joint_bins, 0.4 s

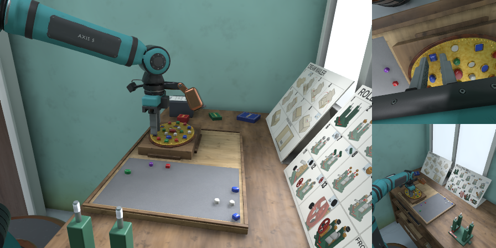R joints -55 -5 114 0 71 34, 367 435 76, 0 0 -100, -36 93 0, 22. Camera 858 -190 389, -48 80 -35, 86 52 1

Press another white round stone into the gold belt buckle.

159 134 121 128 129 78 51
